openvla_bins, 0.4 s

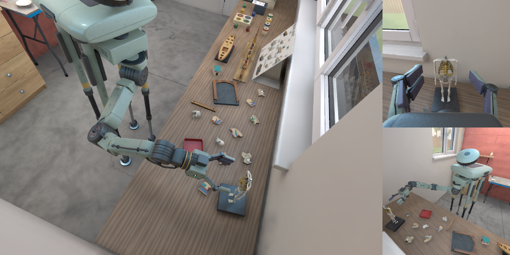R 131 169 726, 92 35 17, -20 79 -59, 99. Base. Camera 1682, 10 -58 -81

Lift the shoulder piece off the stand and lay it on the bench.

141 132 130 127 129 127 209 128 128 128
